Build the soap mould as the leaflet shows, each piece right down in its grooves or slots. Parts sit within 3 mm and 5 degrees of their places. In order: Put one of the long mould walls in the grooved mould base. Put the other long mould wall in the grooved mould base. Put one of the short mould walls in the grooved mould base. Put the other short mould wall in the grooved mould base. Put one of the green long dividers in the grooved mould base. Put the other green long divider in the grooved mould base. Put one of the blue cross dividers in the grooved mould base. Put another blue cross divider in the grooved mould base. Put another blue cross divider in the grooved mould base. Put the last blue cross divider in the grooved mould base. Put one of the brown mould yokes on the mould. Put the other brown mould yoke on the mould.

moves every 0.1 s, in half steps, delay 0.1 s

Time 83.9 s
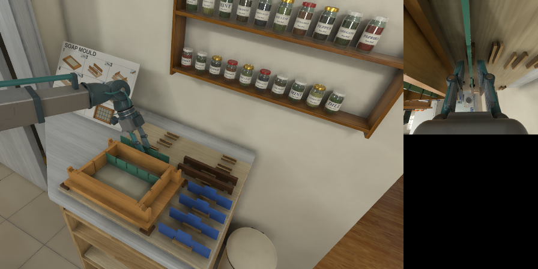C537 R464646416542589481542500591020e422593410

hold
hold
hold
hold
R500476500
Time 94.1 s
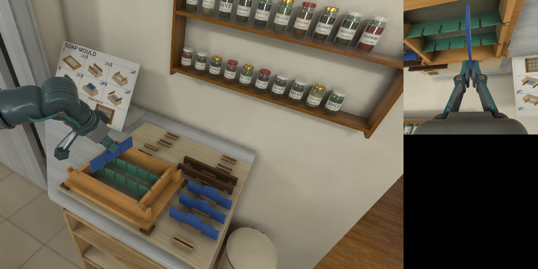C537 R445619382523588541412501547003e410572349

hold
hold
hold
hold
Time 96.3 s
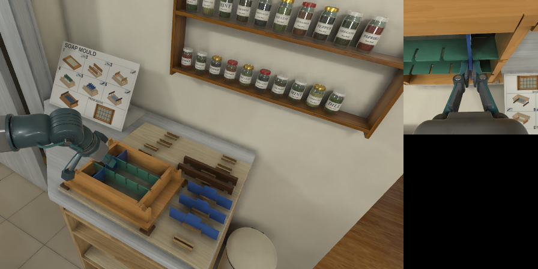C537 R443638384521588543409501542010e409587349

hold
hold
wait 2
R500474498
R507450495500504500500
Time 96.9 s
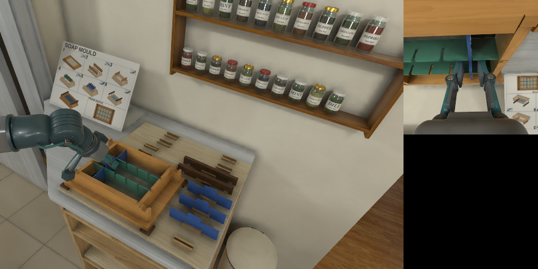C537 R443638384521588543409501542026e409587349

R534436481500522500500
R566438464500542500500
R596454447500560502500
R613468437500570500500
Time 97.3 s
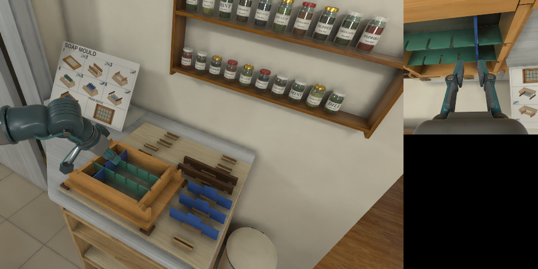C537 R450628380527588539416501555026e413578348

R621480431500576500500
R623488430500578500500
R624494428500578500500
R624498428500578500500
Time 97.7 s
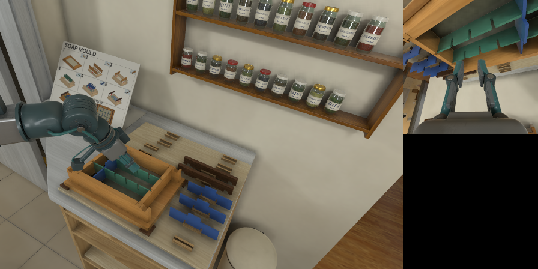C537 R469624369540588525447500584026e425576346

R622500427500580498500
R621504429498580498500
R622508427498580498500
R621512429498578500500
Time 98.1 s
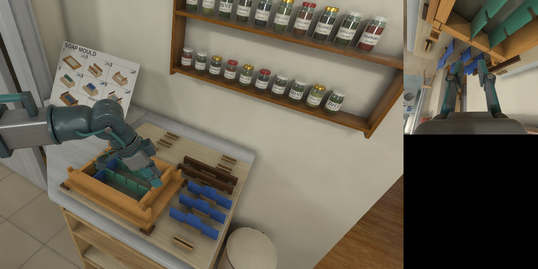C537 R490625357547588505489500599026e442576347

R615518433500574500500
R606524438500568498500
R581534450500554498500
R558538465500538500500
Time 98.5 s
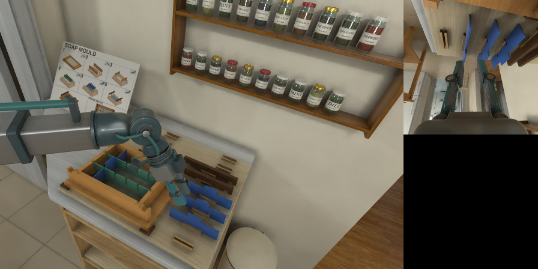C537 R507627348545588488526500597026e457578347

R530530481498522500500
hold
hold
R500502500
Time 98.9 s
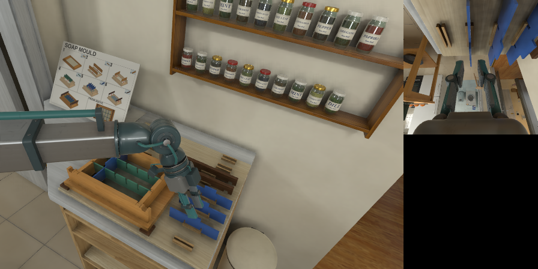C537 R514632343543588480542500591026e466582348

hold
hold
R500524500
R500548500502500500500
R502558500
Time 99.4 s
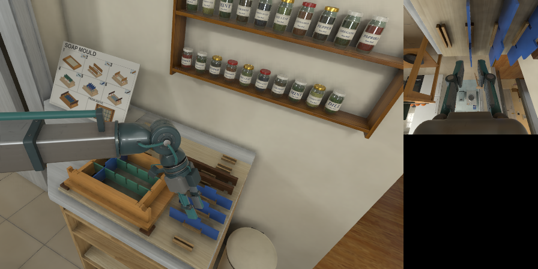C537 R514634343543588480542500591026e466585348

R502552500
R500534500
hold
hold
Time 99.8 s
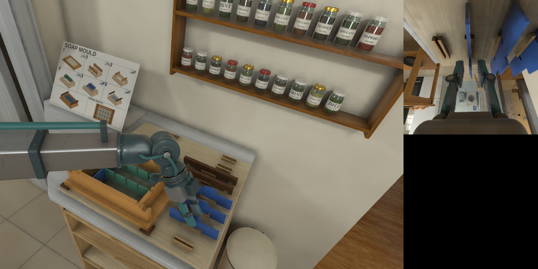C537 R514642343543588480542500591026e466590348

R500500500500500500474
hold
hold
hold
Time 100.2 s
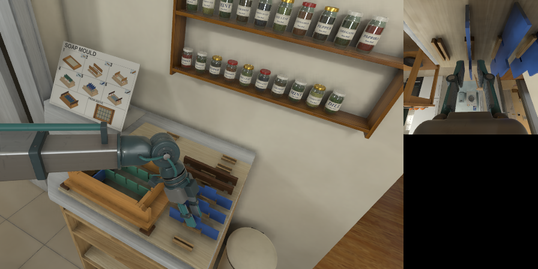C537 R514642343543588480542500591020e466591348

hold
hold
hold
hold
R498476500
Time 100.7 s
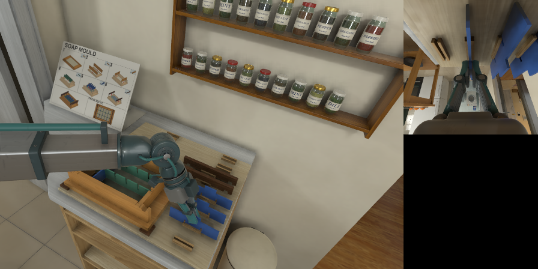C537 R514642343543588480542500591003e466591348

R496448502500496500500
R481416510500486500500
R464402523500472500500
R438406538500454500500
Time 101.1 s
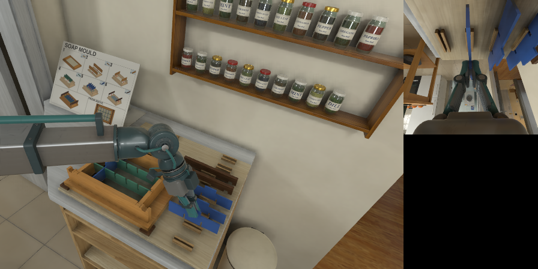C537 R512631345544588483536500593003e463581347

R417422552500438500500
R402444559500426500500
R397462564500422498500
R395478564500420500500
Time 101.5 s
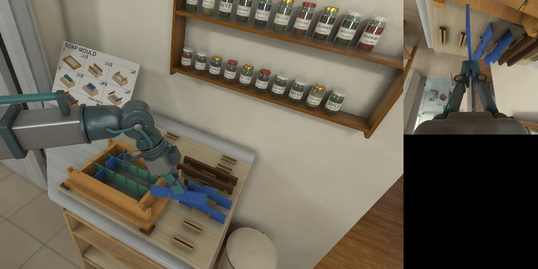C537 R499621352547588498504500600003e451573346

R393488566500420500500
R393494564500420500500
R391500566502418500500
R391502566502418500500
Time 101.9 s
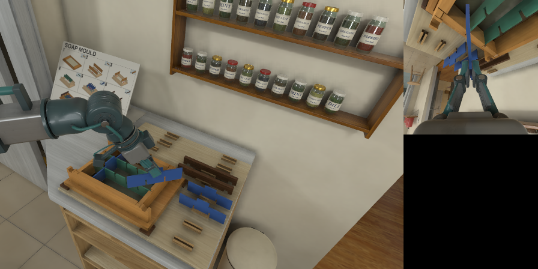C537 R481619363543588518460501592003e435571345

R391504564502420500500
R396508562500422500500
R402512557500426502500
R419518548500438502500
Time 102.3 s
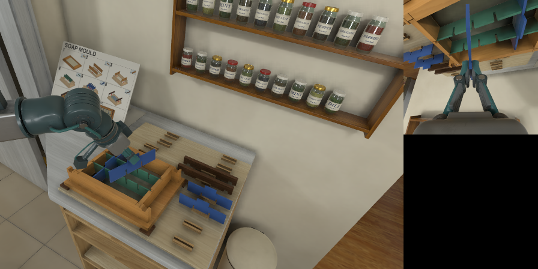C537 R463619373531588536424501565003e424571344

R438522536500454502500
R464518521500472500500
R483510510
hold
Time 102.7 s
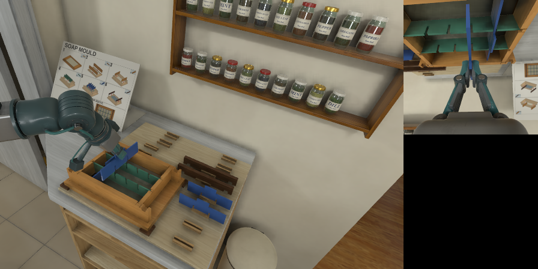C537 R454622379521588542410500543003e419574346

hold
hold
R500504500502500502500
R500510500
R500518500502500502500
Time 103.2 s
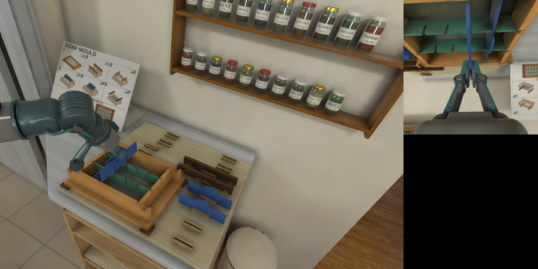C537 R453623379520588543409500542003e419574346

R500524500
R500534500
R500544500
R500550500
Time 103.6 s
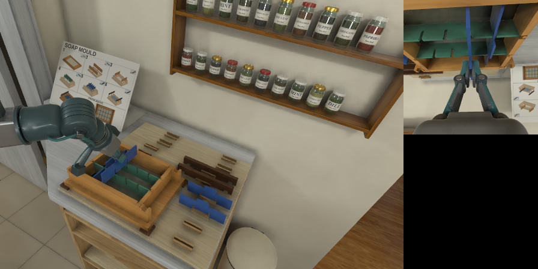C537 R453628379519588543409499542003e419579346

R500552500
R500546500
R500536500
R500522500
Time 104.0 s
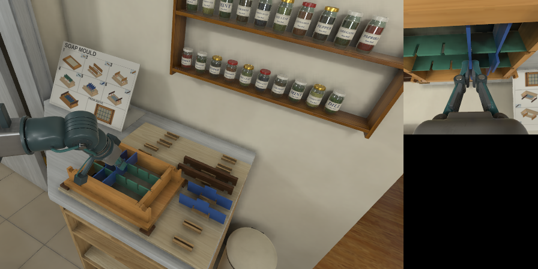C537 R453636379519588543409499542003e419585346

hold
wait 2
R500502500500500500520
hold
hold
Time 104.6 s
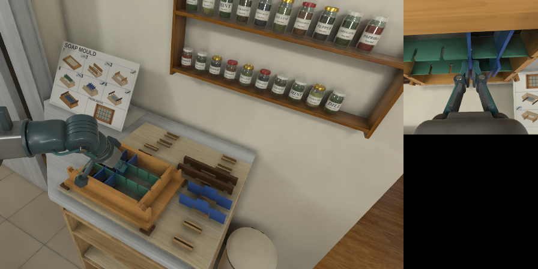C537 R453637380519588543409499542003e419586346

hold
hold
hold
hold
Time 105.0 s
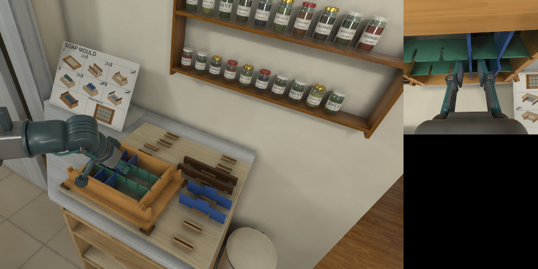C537 R453638380519588543409499542026e419586346

hold
R500478500
R506454497500504500500
R533442489500522500500
R566446478500544500500
R593462469500562500500
